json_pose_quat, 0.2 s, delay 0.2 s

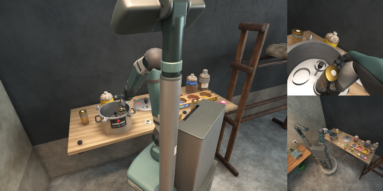R 509 -147 152, 12 17 -98, 80 -60 0, 48, tips 15 14 124, 25 77 126, 6 77 125. Base. Camera -246 491 762, 58 -67 -46, -77 -64 -4
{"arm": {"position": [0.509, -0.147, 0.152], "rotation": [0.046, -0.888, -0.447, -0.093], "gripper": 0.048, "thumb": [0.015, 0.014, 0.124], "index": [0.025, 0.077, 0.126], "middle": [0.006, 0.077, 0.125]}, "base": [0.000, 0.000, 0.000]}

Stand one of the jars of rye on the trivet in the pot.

{"arm": {"position": [0.508, -0.147, 0.143], "gripper": 0.034, "thumb": [0.016, 0.034, 0.121], "index": [0.023, 0.066, 0.124], "middle": [0.006, 0.067, 0.123]}}
